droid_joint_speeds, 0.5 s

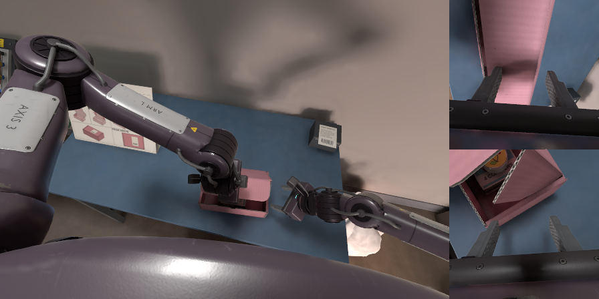R joints 26 67 -73 115 -21 -23 41, 382 -156 896, 36 41 -84, 87 -48 14, 70. L joints 90 19 -117 121 -58 -37 93, 379 2 996, 39 -18 -90, 92 0 39, 62. Torso joints 880. Base. Head 7 57. Camera 124 7 1577, 53 7 -84, 12 -99 0

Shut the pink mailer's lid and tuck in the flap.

[0.37, -0.33, 0.01, -0.38, -0.83, 0.28, -0.19, 0.36, 0.00, 0.00, 0.00, 0.00, 0.00, 0.00, 0.00, 0.44, 0.000, 0.000, 0.000, 0.000, 0.00, 0.00]
